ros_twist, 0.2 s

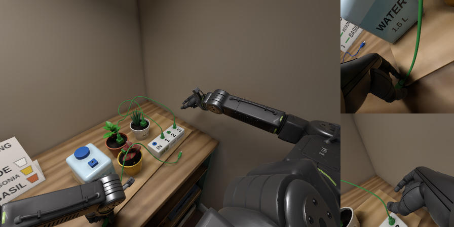R 484 -538 214, 67 36 -65, 47 -88 0, 14, tips 13 20 104, 13 58 105, 5 36 62, -8 34 56, -18 32 50. L 408 -62 21, -27 8 -96, -91 -34 23, 14, tips 12 -21 104, 13 -58 105, 5 -36 61, -8 -34 55, -18 -32 49. Base. Head -46 37. Camera 113 -66 624, 55 -57 -61, -72 -70 0

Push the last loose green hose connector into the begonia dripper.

right_twist: {linear: {x: 0.000, y: 0.000, z: 0.000}, angular: {x: 0.00, y: 0.00, z: 0.00}}
right_gripper: {position: 0.014}
right_thumb: {thumb_x: 0.000, thumb_y: 0.000, thumb_z: 0.000}
right_index: {index_x: 0.000, index_y: 0.000, index_z: 0.000}
right_middle: {middle_x: 0.000, middle_y: 0.000, middle_z: 0.000}
right_ring: {ring_x: 0.000, ring_y: 0.000, ring_z: 0.000}
right_little: {little_x: 0.000, little_y: 0.000, little_z: 0.000}
left_twist: {linear: {x: -0.001, y: 0.003, z: -0.003}, angular: {x: 0.04, y: -0.03, z: -0.09}}
left_gripper: {position: 0.013}
left_thumb: {thumb_x: 0.000, thumb_y: 0.000, thumb_z: 0.000}
left_index: {index_x: 0.000, index_y: 0.000, index_z: 0.000}
left_middle: {middle_x: 0.000, middle_y: 0.000, middle_z: 0.000}
left_ring: {ring_x: 0.000, ring_y: 0.000, ring_z: 0.000}
left_little: {little_x: -0.001, little_y: 0.000, little_z: 0.005}
cmd_vel: {linear: {x: 0.000, y: 0.000}, angular: {z: 0.00}}
head: {pan: 0.00, tilt: 0.00}
